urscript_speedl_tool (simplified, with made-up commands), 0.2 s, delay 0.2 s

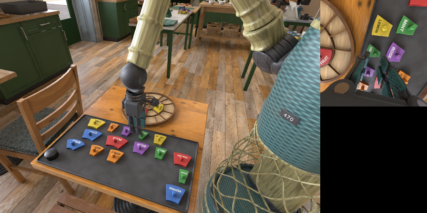R -79 485 496, 0 100 1, -26 1 -96, 30. Base. Camera 1299, 2 61 80, 100 -3 0

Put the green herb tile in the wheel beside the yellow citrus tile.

speedl(in_tool([0.000, -0.002, 0.001, 0.00, 0.00, 0.00]), a=5)
rq_move(186)
set_base([0.000, 0.000, 0.00])
